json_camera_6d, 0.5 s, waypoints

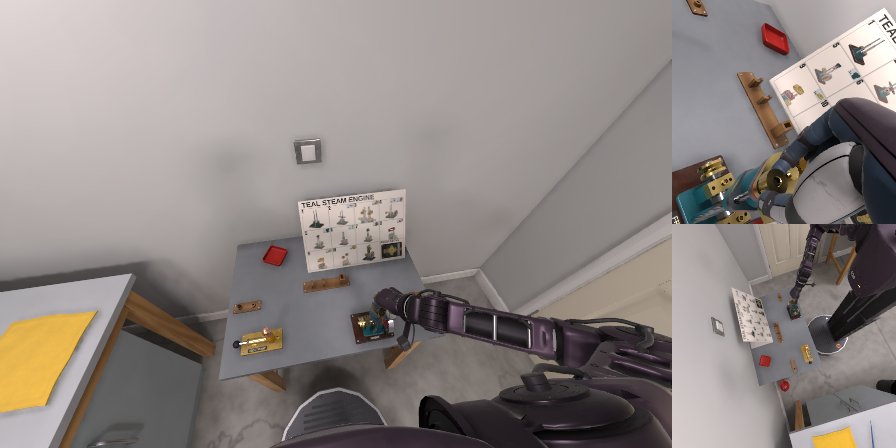R 129 249 629, 0 66 75, -65 -57 50, 5, tips 13 27 104, 14 52 105, 5 37 52, -8 35 47, -18 35 42. Base. Camera 830, 0 -66 -75
{"arm": {"position": [0.129, 0.249, 0.629], "rotation": [-0.760, 0.487, -0.431, -0.650, -0.568, 0.505], "gripper": 0.005, "thumb": [0.013, 0.027, 0.104], "index": [0.014, 0.052, 0.105], "middle": [0.005, 0.037, 0.052], "ring": [-0.008, 0.035, 0.047], "little": [-0.018, 0.035, 0.042]}, "base": [0.000, 0.000, 0.000]}

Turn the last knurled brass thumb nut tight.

{"arm": {"position": [0.128, 0.251, 0.628], "rotation": [-0.344, 0.701, -0.625, -0.939, -0.257, 0.229], "gripper": 0.009, "thumb": [0.012, 0.024, 0.104], "index": [0.014, 0.056, 0.105], "middle": [0.005, 0.038, 0.053], "ring": [-0.008, 0.035, 0.047], "little": [-0.018, 0.035, 0.043]}, "base": [0.000, 0.000, 0.000]}
